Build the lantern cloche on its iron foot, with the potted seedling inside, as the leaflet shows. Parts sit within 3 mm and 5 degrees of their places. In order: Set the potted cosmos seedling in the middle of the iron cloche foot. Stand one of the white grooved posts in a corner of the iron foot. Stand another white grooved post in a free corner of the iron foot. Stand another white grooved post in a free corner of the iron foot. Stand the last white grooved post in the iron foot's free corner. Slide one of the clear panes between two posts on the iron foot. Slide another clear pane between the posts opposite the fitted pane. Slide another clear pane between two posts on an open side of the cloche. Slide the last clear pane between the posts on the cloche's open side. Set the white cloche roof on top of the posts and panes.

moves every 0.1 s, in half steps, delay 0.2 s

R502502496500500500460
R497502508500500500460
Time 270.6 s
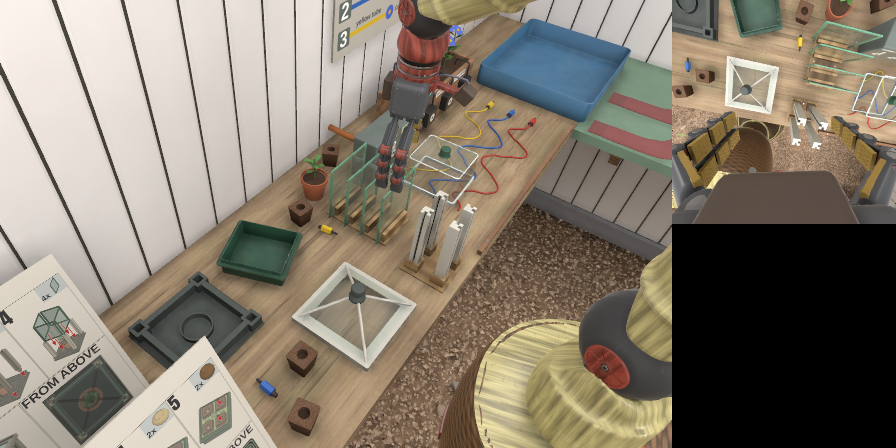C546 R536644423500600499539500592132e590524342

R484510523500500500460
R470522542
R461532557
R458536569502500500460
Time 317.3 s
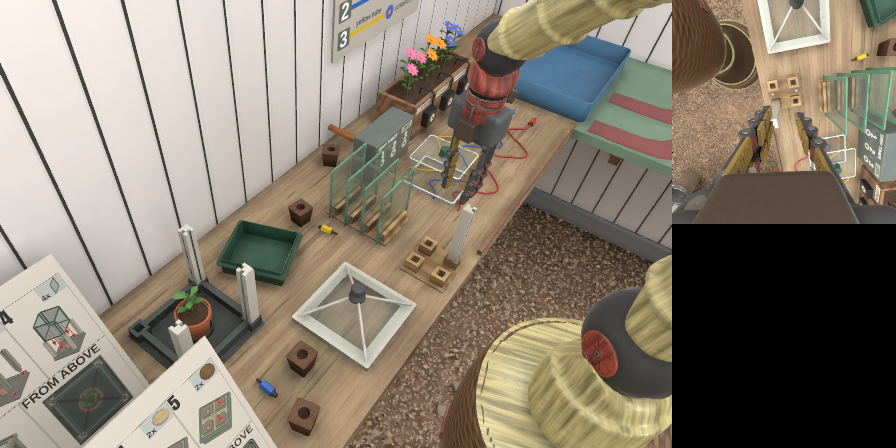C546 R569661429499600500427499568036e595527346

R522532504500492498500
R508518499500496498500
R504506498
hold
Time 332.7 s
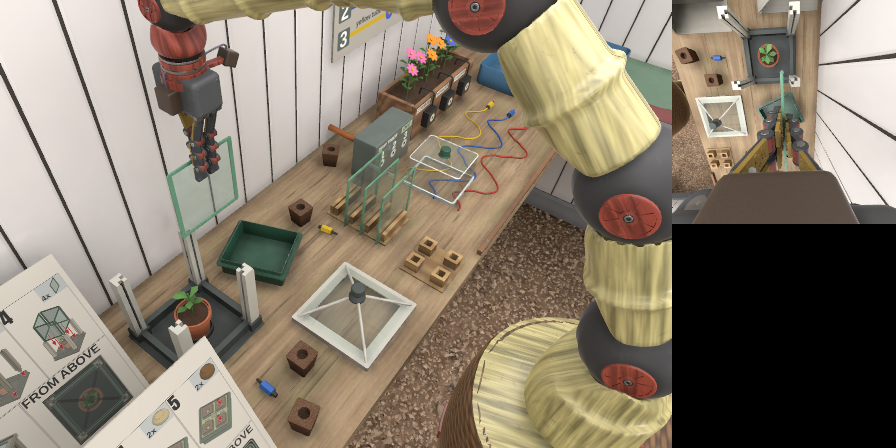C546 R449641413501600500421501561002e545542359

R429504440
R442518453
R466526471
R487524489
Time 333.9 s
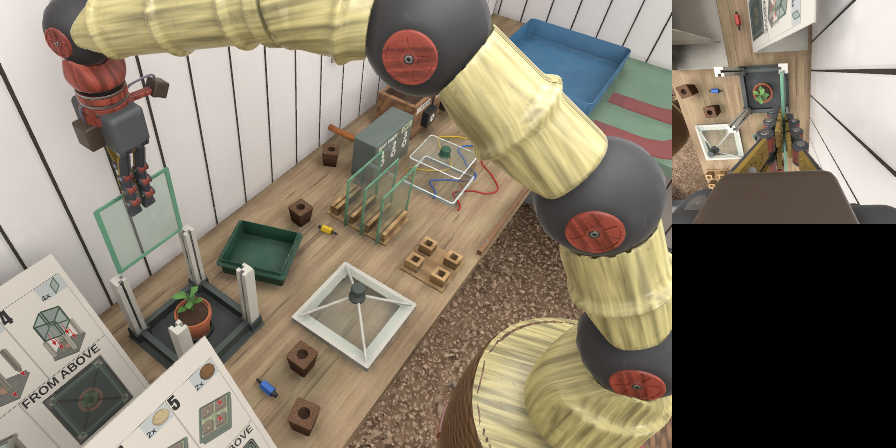C546 R428644396500600500421500561002e530550354

R504510500
R504506498
R504504498
hold
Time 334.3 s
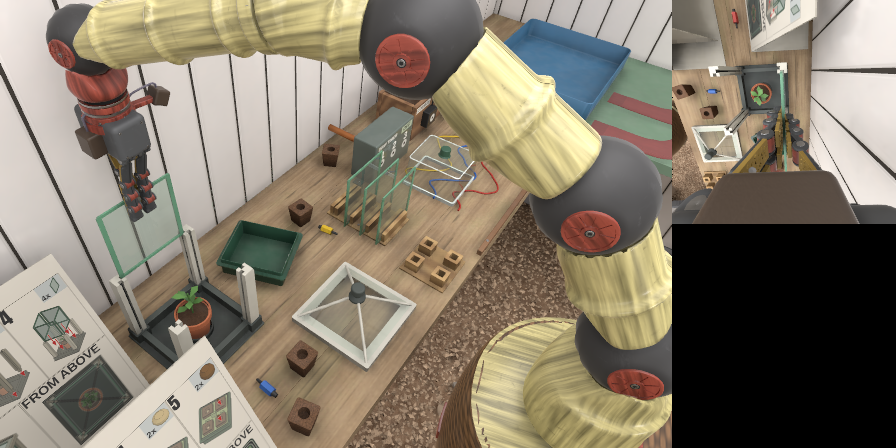C546 R428648397500600500421500561002e530551355

hold
R504514500
R504534502
R504564500
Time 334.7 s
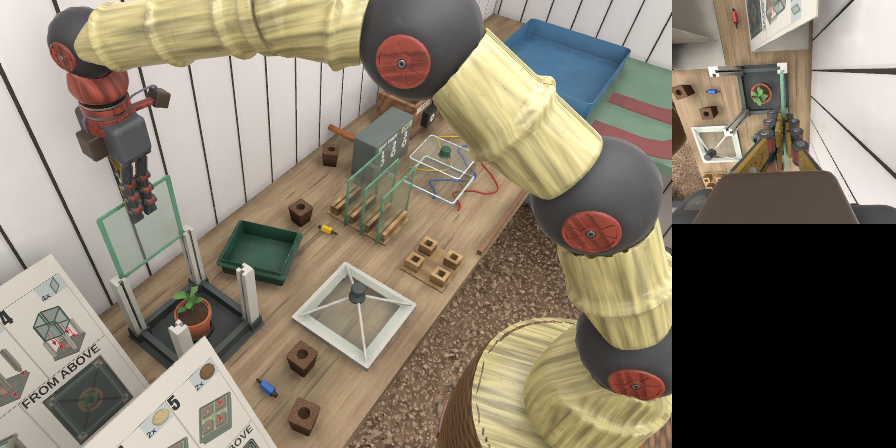C546 R428649397500600500421500561002e530552354

R502584500500500500500
R504592500
R502588500
R504576500
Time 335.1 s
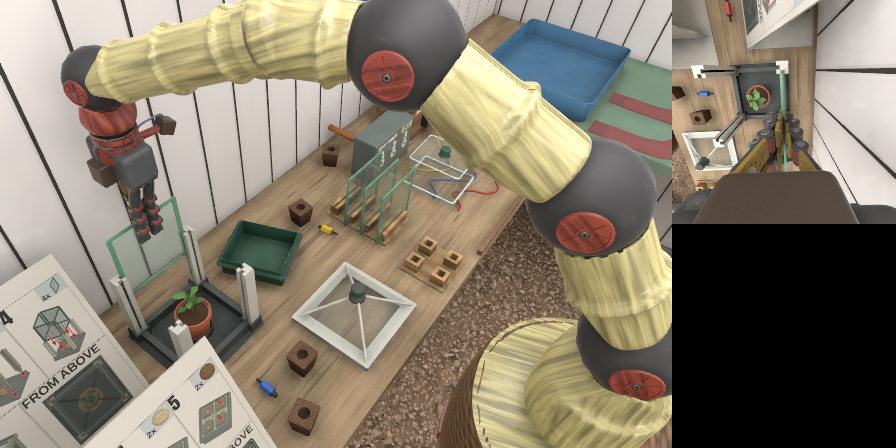C546 R428663397501600500421501561002e527556356

R504566500
R506548500
R506538498
R504522500
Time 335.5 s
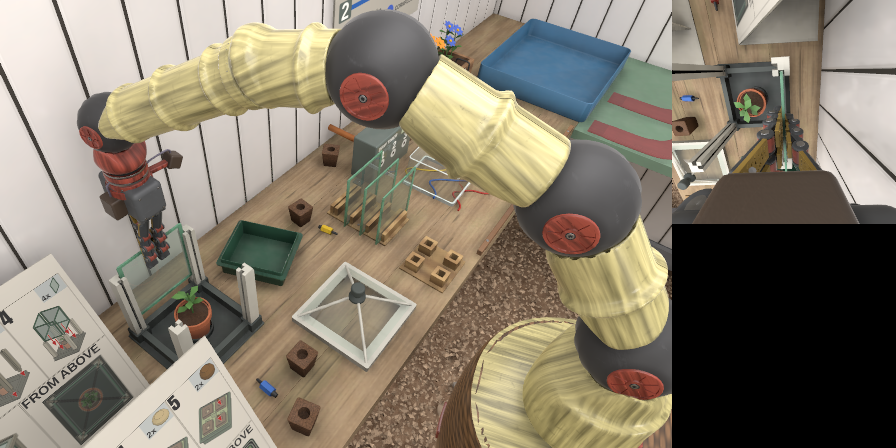C546 R428680397501600500421501561002e523562357

R504514500500500500514
R502506500
hold
hold
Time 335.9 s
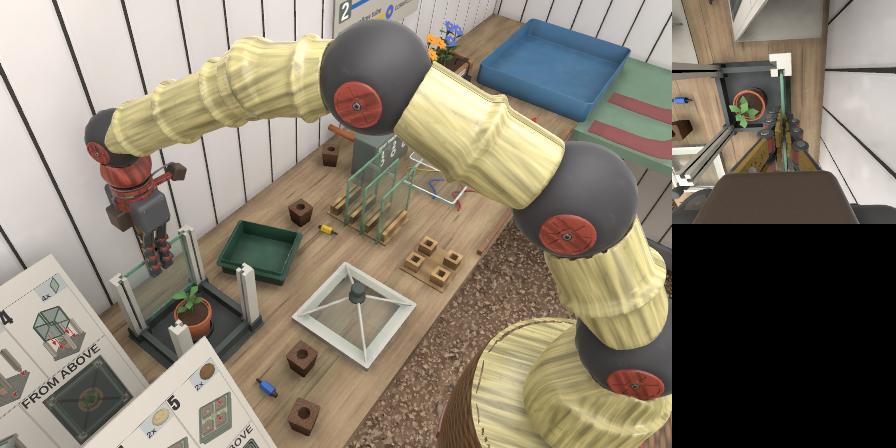C546 R428684397501600500421501561002e521564358

hold
hold
R504498500
hold
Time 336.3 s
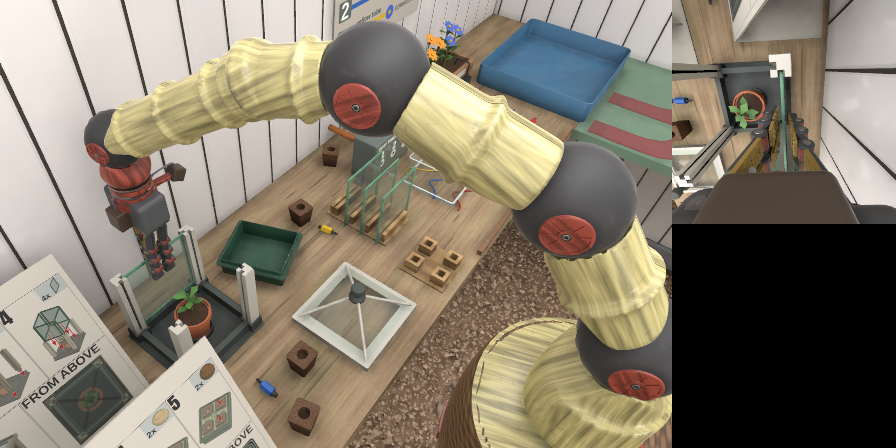C546 R428684397501600500421501561018e521565358

hold
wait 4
R502498502
hold
hold
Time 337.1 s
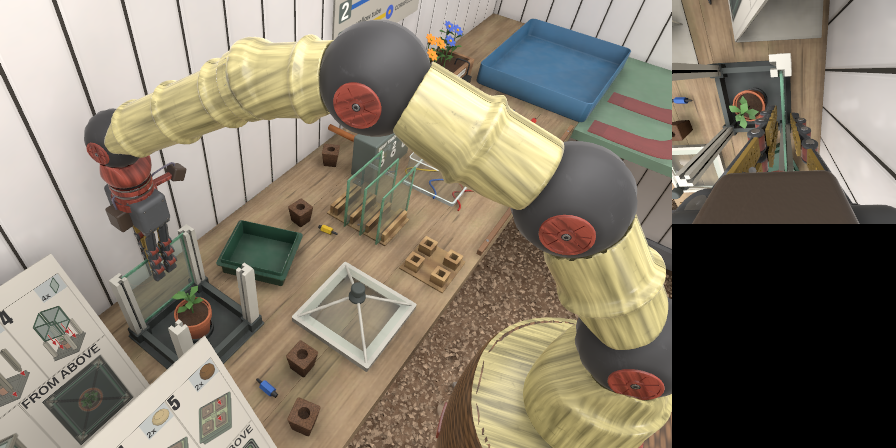C546 R428684397501600500421501561020e521564358

hold
R504480500
R504462500500500500503
R504444500
R506442500
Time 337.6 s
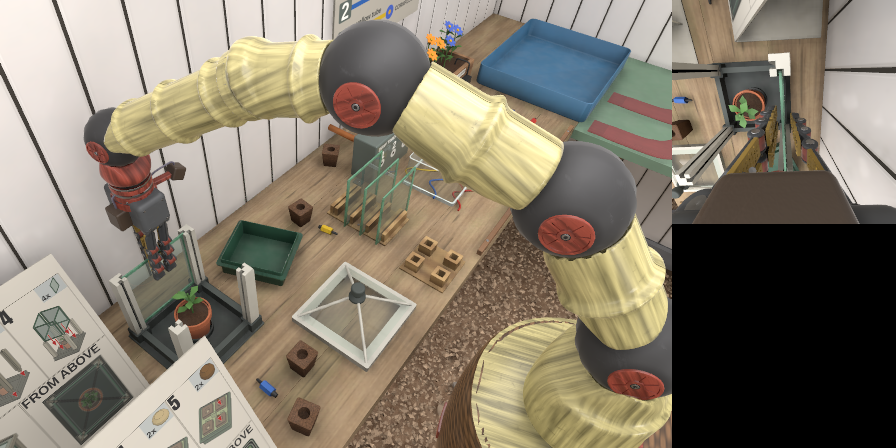C546 R428683397501600500421501561020e521564358

R513442507
R525452516500500500503
R546460532
R564466547
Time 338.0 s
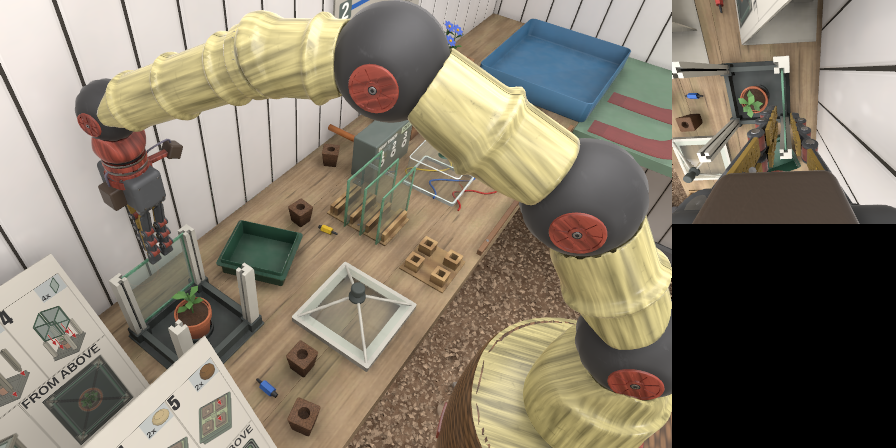C546 R429672398501600500421501561022e525559357

R579474561
R585482565
R589490565
R587494565
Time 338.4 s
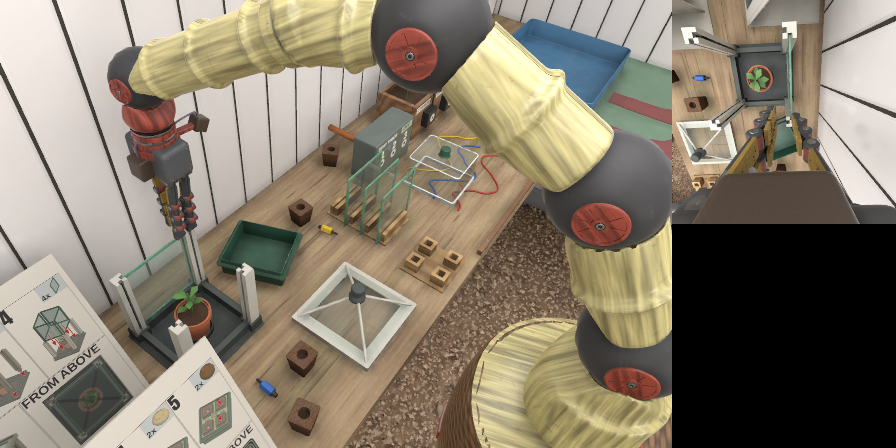C546 R441664407500600500421500561023e534551359

R587498565
R589500565
R589500565
R589500565
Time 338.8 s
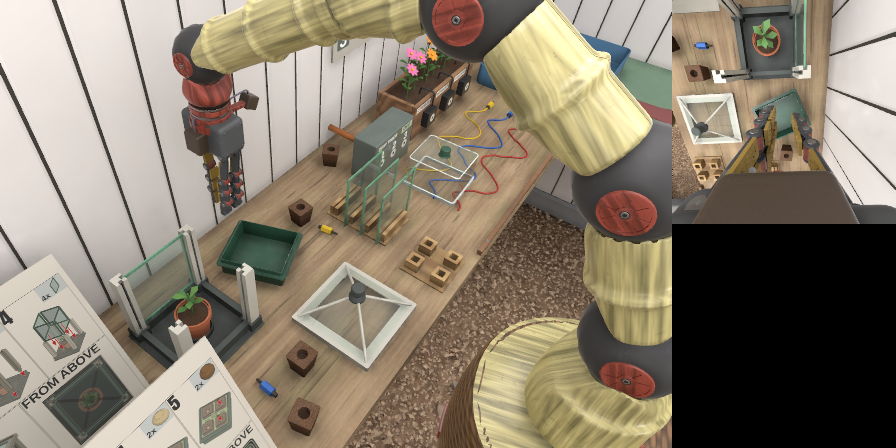C546 R459663421500600499421500561023e544546364

R589502563
R589504563
R589506563
R587506563
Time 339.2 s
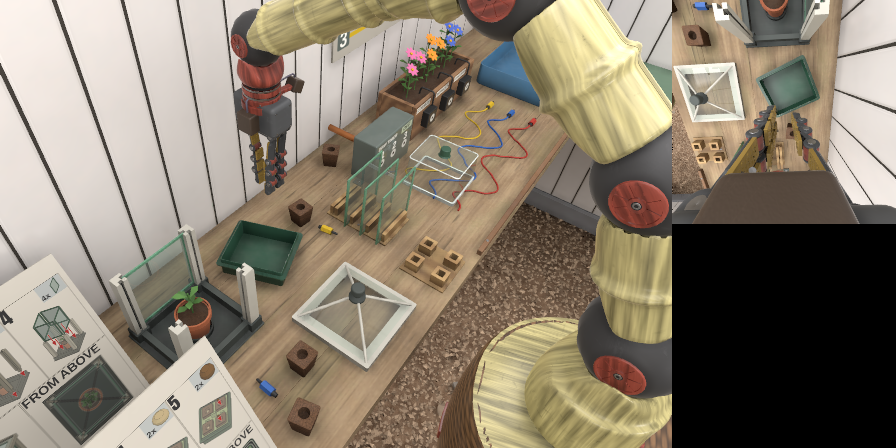C546 R476663433500600499421500561023e553544369

R589506561
R589506559
R589508559502500500500
R589510559
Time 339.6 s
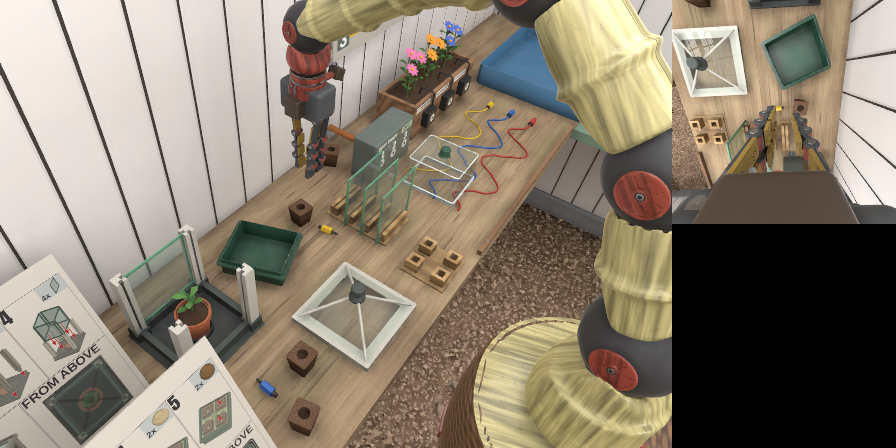C546 R494664447500600499421500561023e561543374

R587514559
R584520555
R569530544
R554534532
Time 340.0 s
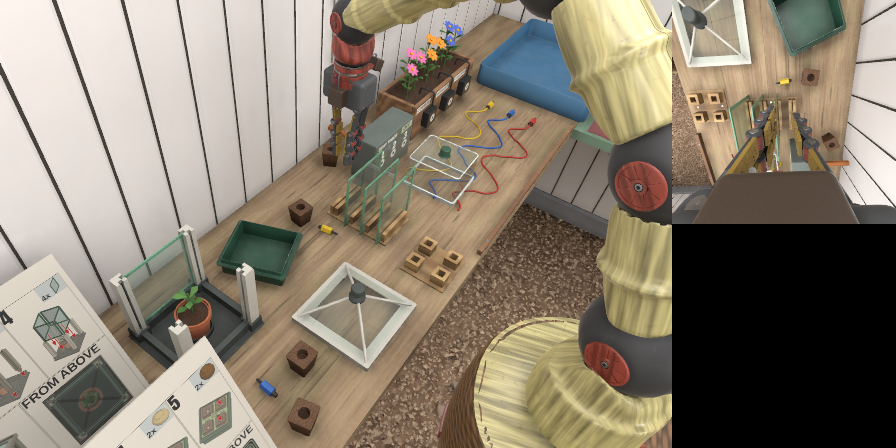C546 R515667462499600500421500561023e568544380

R531534519
R515526507
R506516498
hold
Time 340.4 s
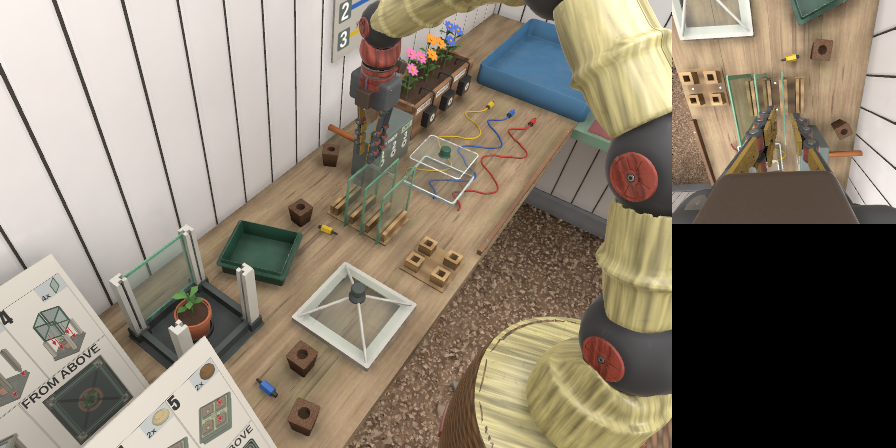C546 R527673470499600499421500561023e571547386

hold
hold
hold
hold
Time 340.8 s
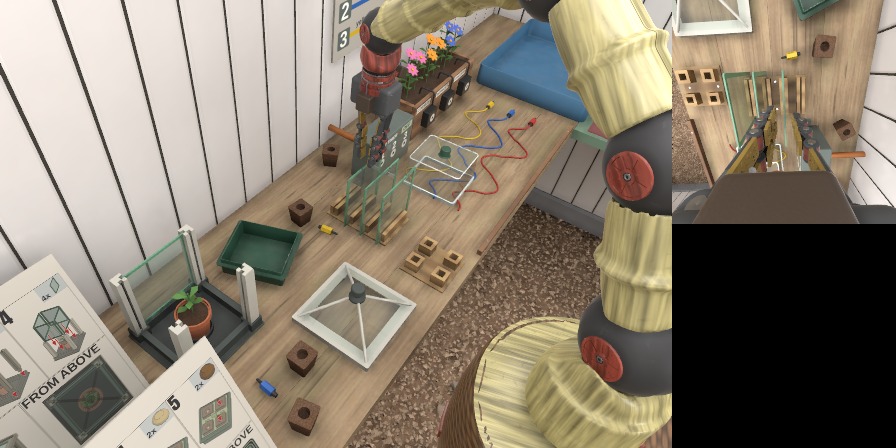C546 R527675470500600500421500561023e571548387

R500500496
R500500494
hold
hold
hold
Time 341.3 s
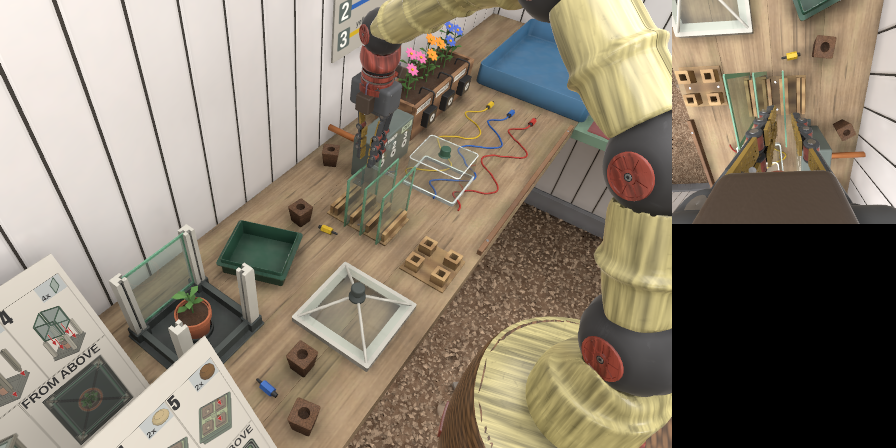C546 R527676470500600500421500561023e571548387

R502518498
R500536500
R500554498
R500556498500500500477
R500548496
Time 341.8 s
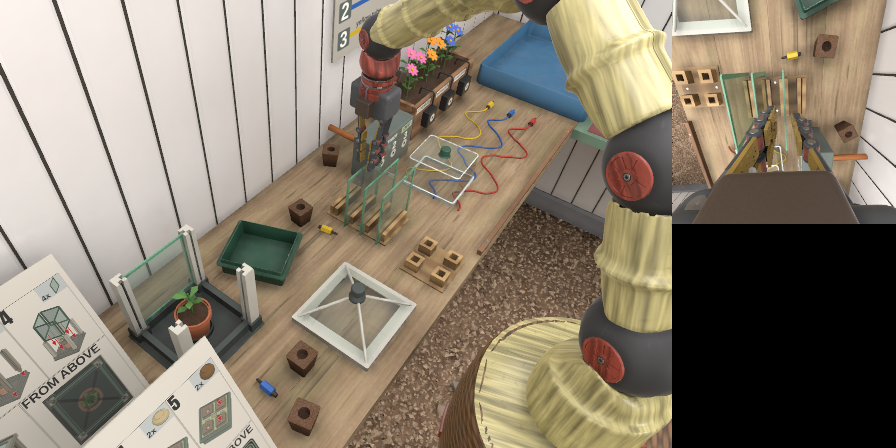C546 R527679470500600500421500561023e570550388

R502530498
R502514496
R504504496
hold
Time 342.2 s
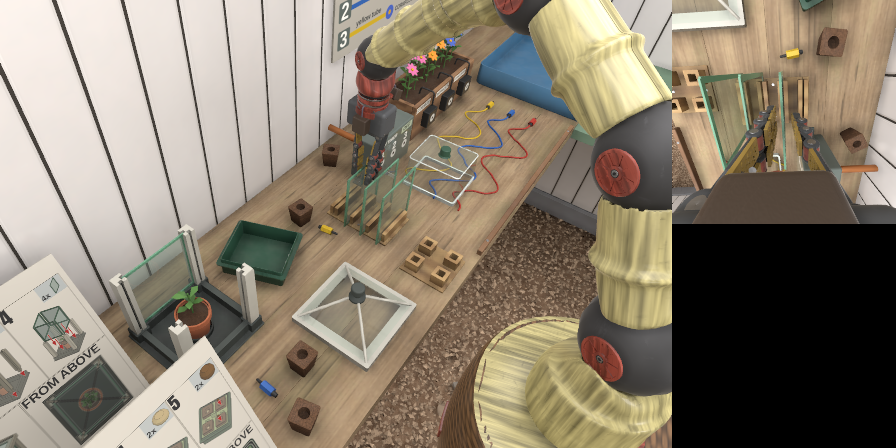C546 R526689470500600499421500561023e568554392

hold
hold
hold
hold
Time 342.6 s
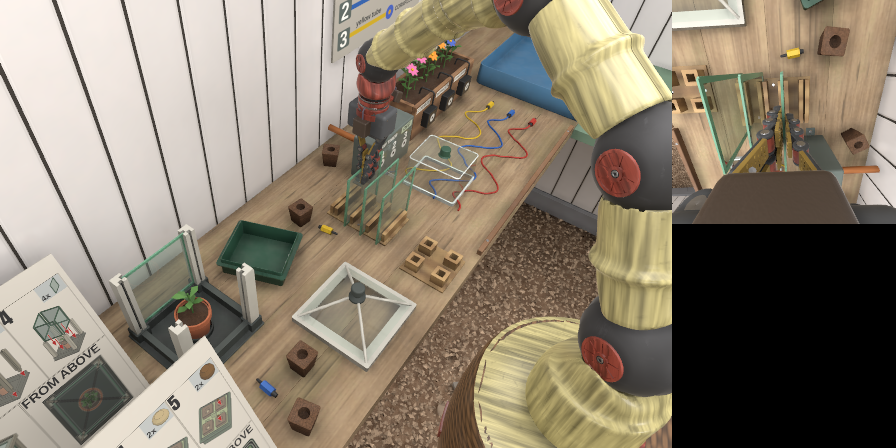C546 R527690470500600500421500561003e568554392

R502480496
R502460496
R502442496
R501436492
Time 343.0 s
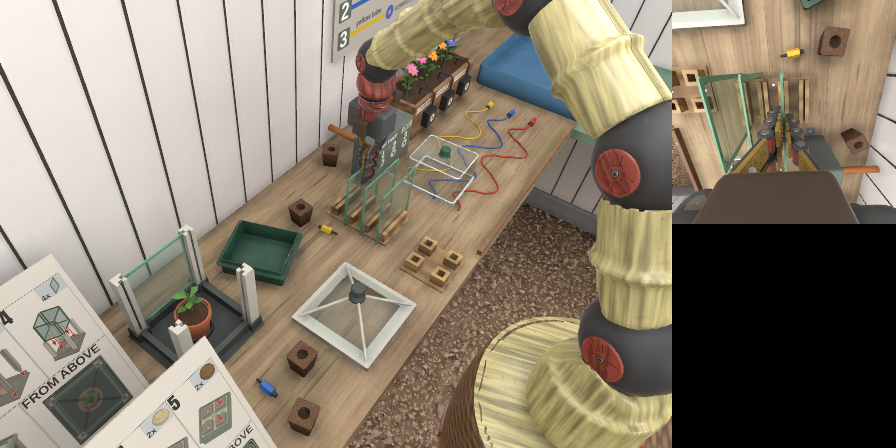C546 R527689470500600500421500561002e569554392

R488432479
R475436462
R461438441
R448440426
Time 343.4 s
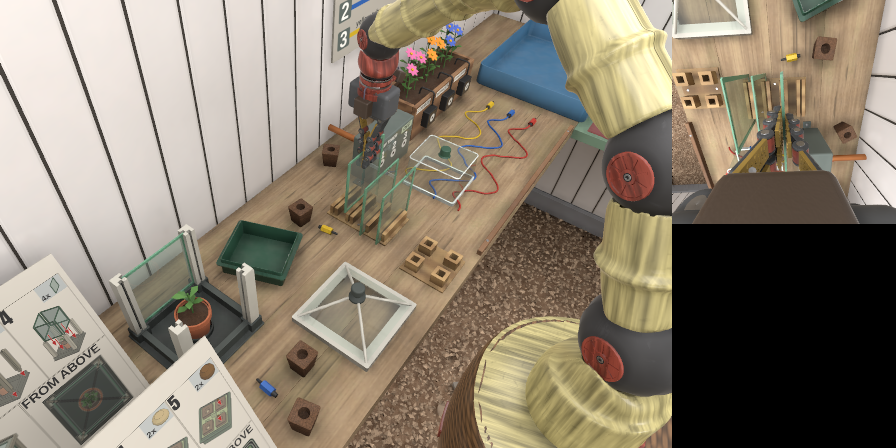C546 R525676468500600500421500561002e571547386

R443444417
R443448415
R443452413
R441454411
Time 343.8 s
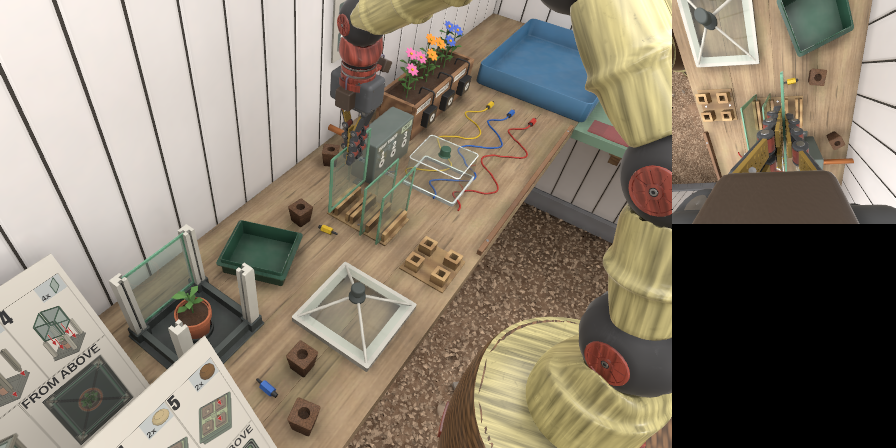C546 R515663454500600501421500561002e570540374

R439456411
R439458411
R437460409
R437462409
